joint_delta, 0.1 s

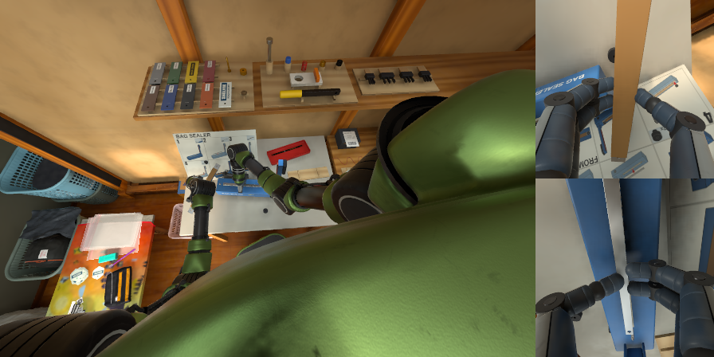R joints -14 17 61 28 -107 46, 479 -75 77, -1 -1 -100, 86 -52 0, 2, tips 0 -9 128, 12 9 130, -12 9 130. L joints -22 -2 91 -42 -58 -106, 531 114 133, 24 -5 -97, 79 59 16, 19, tips 0 19 144, 12 -18 146, -12 -18 146. Torso joints 815. Base. Head -27 66. Camera 87 -27 997, 36 -19 -91, -46 -89 0

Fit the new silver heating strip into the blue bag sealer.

R501502496500502495498t500505497i500496498m500497498 L500500500500500500485t500471486i500524490m500526488
